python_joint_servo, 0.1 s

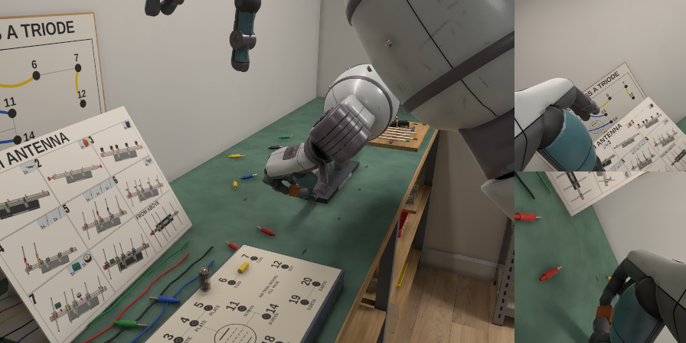R joints 89 -3 -98 86 28 -114 76, 642 174 73, 5 -57 -82, 100 -2 7, 8, tips 24 37 133, 26 76 135, 9 54 90. L joints 34 58 28 114 69 -78 1, 625 548 452, 42 -7 -91, -89 16 -42, 119, tips 21 14 152, 30 -130 154, 6 -130 154. Torso joints 508. Base. Camera 286 1056 498, 42 -83 -37, -89 -46 0
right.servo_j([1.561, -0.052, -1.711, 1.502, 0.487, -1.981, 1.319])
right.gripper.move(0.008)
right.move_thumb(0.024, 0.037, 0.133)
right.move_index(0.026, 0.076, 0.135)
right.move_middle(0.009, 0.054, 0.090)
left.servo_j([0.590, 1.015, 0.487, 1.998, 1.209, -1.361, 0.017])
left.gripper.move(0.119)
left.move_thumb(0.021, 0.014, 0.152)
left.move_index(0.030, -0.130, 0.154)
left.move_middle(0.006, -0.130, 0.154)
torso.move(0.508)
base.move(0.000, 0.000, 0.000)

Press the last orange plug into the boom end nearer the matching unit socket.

right.servo_j([1.561, -0.050, -1.711, 1.504, 0.487, -1.982, 1.320])
right.gripper.move(0.000)
right.move_thumb(0.025, 0.048, 0.128)
right.move_index(0.028, 0.065, 0.130)
right.move_middle(0.009, 0.054, 0.086)
left.move_thumb(0.021, 0.013, 0.152)
